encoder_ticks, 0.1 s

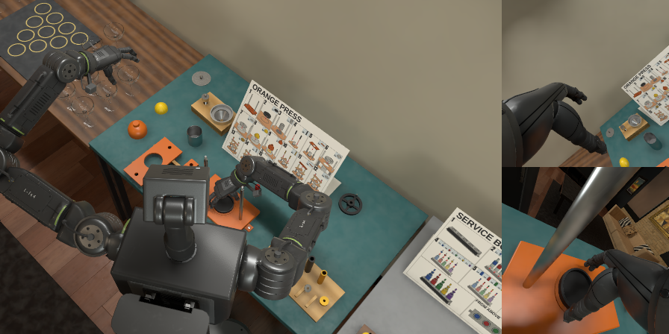R joints 61 20 -93 70 108 -58 -83, 455 -9 42, 0 2 -100, -49 87 2, 81, tips 13 -7 104, 20 86 105, 5 86 105, -9 33 55, -18 32 50. L joints 122 76 -101 98 113 -48 -13, 562 308 506, 34 -23 -91, -76 51 -41, 78, tips 13 6 104, 20 -84 105, 5 -85 105, -9 -33 56, -18 -33 50. Torso joints 801. Base. Camera -341 -201 1622, 52 7 -85, 21 -98 5
2741,2279,990,2848,3272,1392,1098,81,13,-7,104,20,86,105,5,86,105,-9,33,55,-18,32,50,3437,2909,894,3167,3336,1507,1899,78,13,6,104,20,-84,105,5,-85,105,-9,-33,56,-18,-33,50,801,0,0,2048

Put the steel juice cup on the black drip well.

2771,2369,1016,2955,3280,1405,1183,81,13,-8,104,20,86,105,5,86,105,-9,33,56,-18,33,49,3394,2872,841,3208,3192,1583,2054,72,13,5,104,20,-83,105,5,-84,105,-9,-34,55,-17,-33,50,801,0,0,2048
